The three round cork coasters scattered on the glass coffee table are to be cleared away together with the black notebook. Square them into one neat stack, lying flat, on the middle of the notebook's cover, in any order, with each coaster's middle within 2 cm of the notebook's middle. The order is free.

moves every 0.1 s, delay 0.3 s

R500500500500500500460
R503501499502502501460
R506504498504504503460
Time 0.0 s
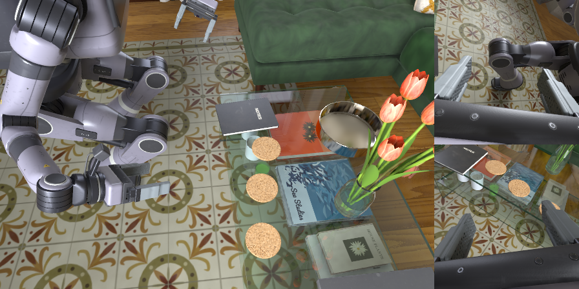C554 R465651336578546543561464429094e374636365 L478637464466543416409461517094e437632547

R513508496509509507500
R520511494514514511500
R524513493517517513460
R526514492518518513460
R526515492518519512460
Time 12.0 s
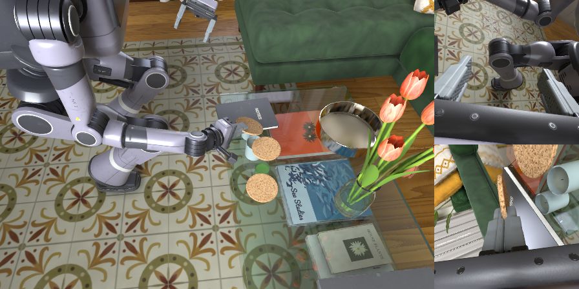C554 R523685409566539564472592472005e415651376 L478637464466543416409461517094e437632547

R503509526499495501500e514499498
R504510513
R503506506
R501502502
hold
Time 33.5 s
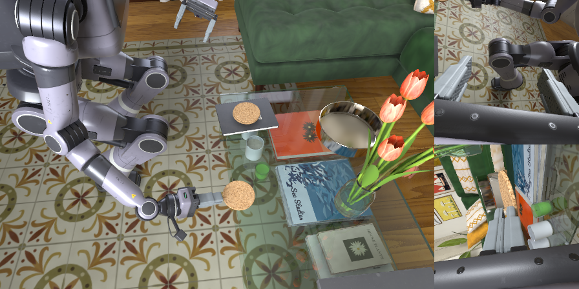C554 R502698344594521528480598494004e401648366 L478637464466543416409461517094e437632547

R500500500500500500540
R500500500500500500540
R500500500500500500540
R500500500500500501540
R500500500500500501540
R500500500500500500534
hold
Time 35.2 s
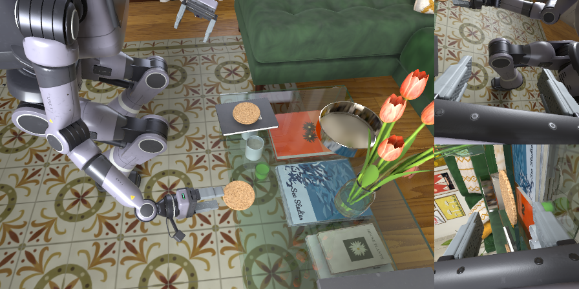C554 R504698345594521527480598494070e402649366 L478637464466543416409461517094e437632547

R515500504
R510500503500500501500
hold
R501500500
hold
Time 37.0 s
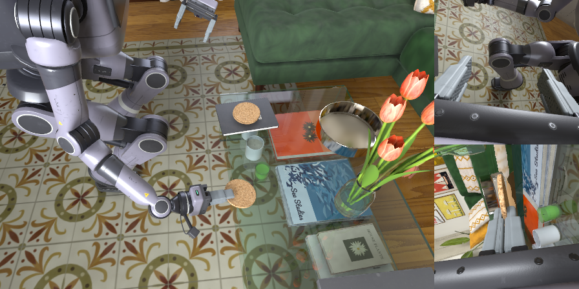C554 R512698347594521528480598494005e408649366 L478637464466543416409461517094e437632547

R504495504500499501500
R509488509500497501500
R515479516499495501500
R518475524499493501500e500498495
R516479536499491501500
R511486546500489501500
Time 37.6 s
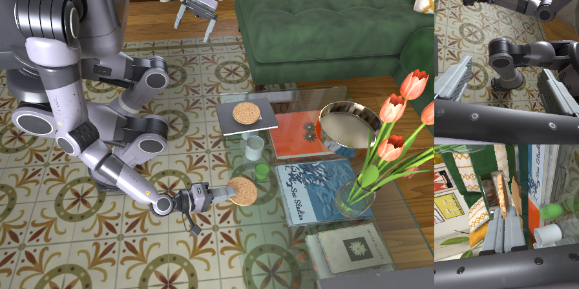C554 R515693351592522532479598493005e407649364 L478637464466543416409461517094e437632547

R506492552500488501500
R504495556499488501500
R503496557499488502500
R502497556499488502500e507502505
R502497556499488502500e510503507
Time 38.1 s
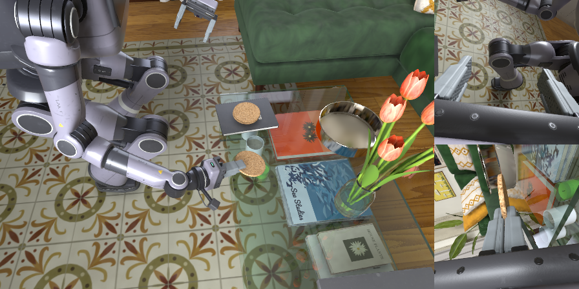C554 R521686373585525547479597488005e408649364 L478637464466543416409461517094e437632547

R502496556499488501500e512503507
R502497555499488502500e514503507
R502497555499488502500
R502499549499489502500
R502502541499491501500
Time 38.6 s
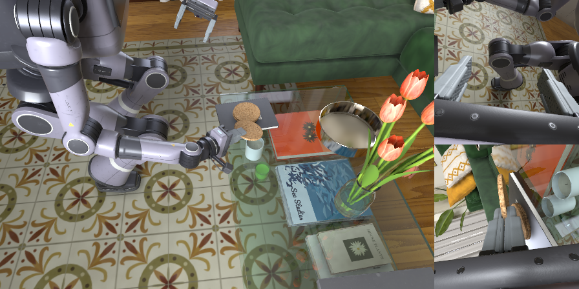C554 R522684407570529566479596480005e414650367 L478637464466543416409461517094e437632547

R502507528500494501500
R503511517
R504512509500499500500
R503511505
R502507502
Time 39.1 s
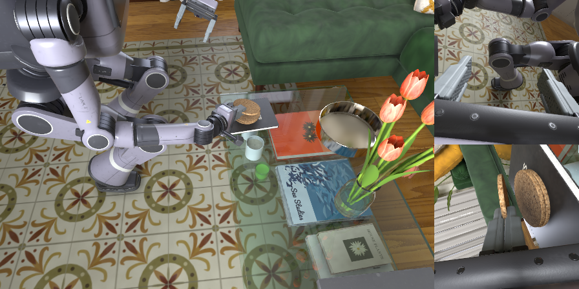C554 R524686426559531574480595476005e422651372 L478637464466543416409461517094e437632547

hold
hold
R500501500499500500514
hold
hold
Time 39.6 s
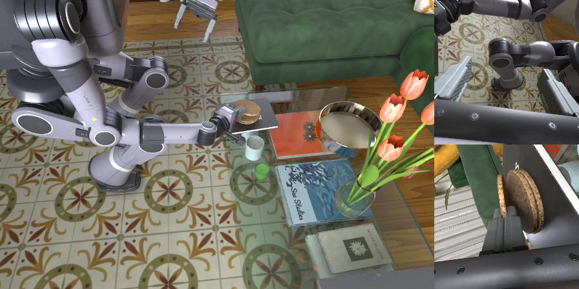C554 R524689427559531575481595476005e424651374 L478637464466543416409461517094e437632547

hold
hold
hold
R500500500499500501500
R499502499494500505500
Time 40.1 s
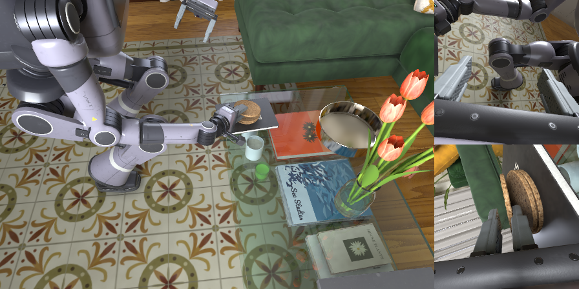C554 R524690427559531574481595476019e424651374 L478637464466543416409461517094e437632547

R498503497489500509500
R494501490489501509500
R487500483492501506500
R482499478496500504500
R481496476
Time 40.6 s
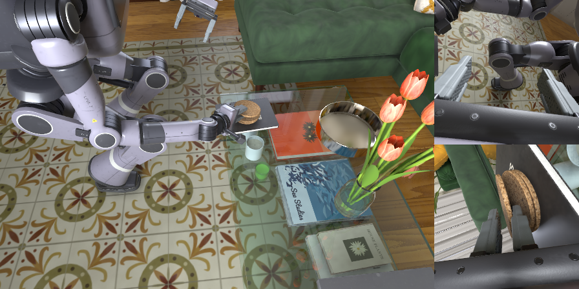C554 R524690426556544570473590466019e424650369 L478637464466543416409461517094e437632547

R483485479
R487475484
R491476489
R494484492e492498495
R497492496
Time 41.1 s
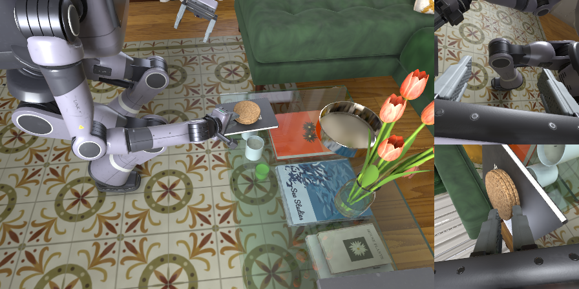C554 R514684414554551567468586461019e415648359 L478637464466543416409461517094e437632547

hold
hold
R498494497500500500540
R494485492500500500540
R488474485500500500540
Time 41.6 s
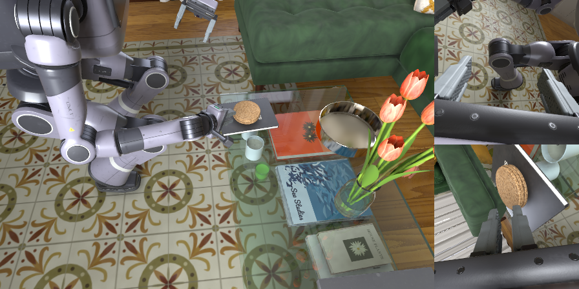C554 R512680412554551567468586461019e412648358 L478637464466543416409461517094e437632547

R485468481500500500540
R487473485501500500540
R492481490501500500535
R496491495
R499497498
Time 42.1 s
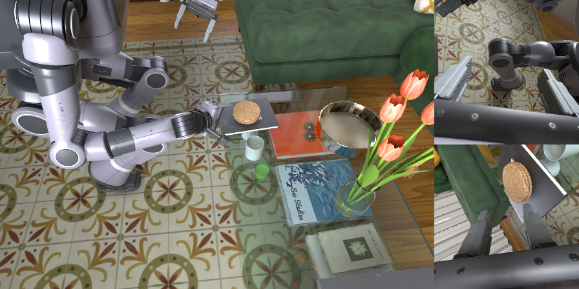C554 R507668405554551567468586461070e406644351 L478637464466543416409461517094e437632547

hold
hold
hold
hold
hold
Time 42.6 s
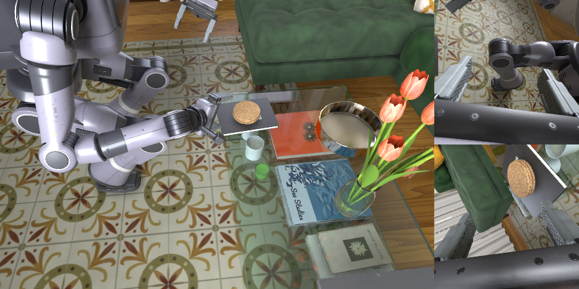C554 R505665403554550568468586461094e405643349 L478637464466543416409461517094e437632547

hold
hold
hold
hold
hold
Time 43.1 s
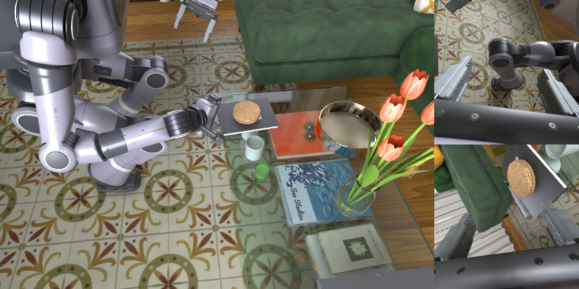C554 R505665403554550568468587461094e405643349 L478637464466543416409461517094e437632547

done
